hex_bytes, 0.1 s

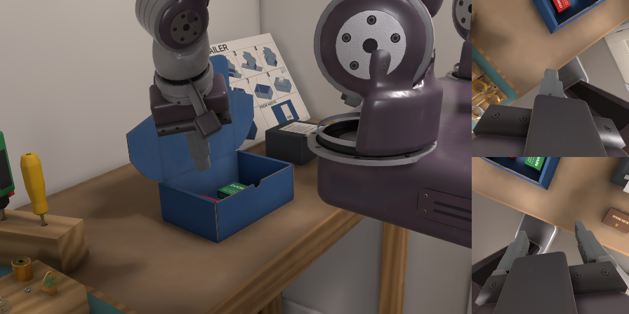R 216 243 964, -39 92 -8, 12 13 98, 77. L -60 242 658, 5 91 42, 99 -11 11, 0. Base. Camera 1300, -2 35 94, 100 5 0

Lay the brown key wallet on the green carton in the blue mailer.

8048828417E57AA9AB1A78047FC803800800800FFE800800800
